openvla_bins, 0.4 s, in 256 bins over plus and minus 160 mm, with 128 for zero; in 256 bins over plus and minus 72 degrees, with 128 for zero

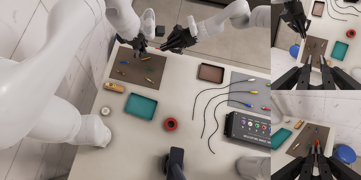R 137 -198 872, -80 26 53, -9 -94 34, 5. L 29 -156 696, 31 18 93, 0 98 -19, 20. Camera 903, 0 -30 -95

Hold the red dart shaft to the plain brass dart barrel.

199 137 112 128 104 126 0 204 123 143 153 148 173 60
